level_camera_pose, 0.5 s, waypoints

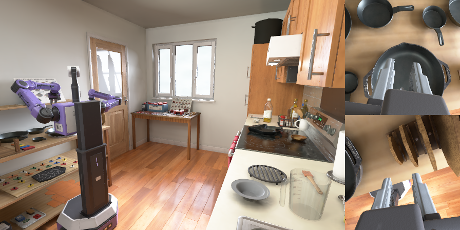R -953 362 2156, -8 99 -7, 62 10 78, 30. L -1197 232 1860, -44 78 44, 68 -3 73, 26. Base. Camera 574, 0 19 98, 100 0 0
R262590789492599493562510578030 L201558715456578544568497573026 B500500500

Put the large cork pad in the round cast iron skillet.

R269578813499600500543500590030 L211531717427553544552500586026
